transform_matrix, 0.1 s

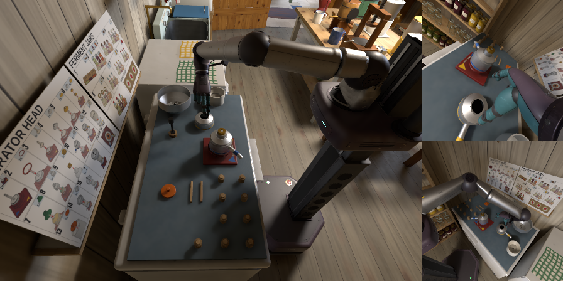R 551 -174 143, -2 12 -99, -3 99 12, 96, tips 15 -13 123, 23 106 124, 6 106 125, -10 40 66, -21 39 60. Base. Camera 562 585 801, -4 -64 -77, -100 1 4
matrix: -0.999 -0.031 -0.016 0.551 -0.033 0.992 0.122 -0.174 0.012 0.123 -0.992 0.143; gripper: 0.096; thumb: 0.015 -0.013 0.123; index: 0.023 0.106 0.124; middle: 0.006 0.106 0.125; ring: -0.010 0.040 0.066; little: -0.021 0.039 0.060
base: 0.000 0.000 0.000

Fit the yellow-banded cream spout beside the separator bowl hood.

matrix: -0.939 -0.341 -0.047 0.556 -0.345 0.932 0.111 -0.187 0.006 0.121 -0.993 0.106; thumb: 0.014 -0.013 0.123; index: 0.023 0.105 0.125; little: -0.021 0.039 0.059
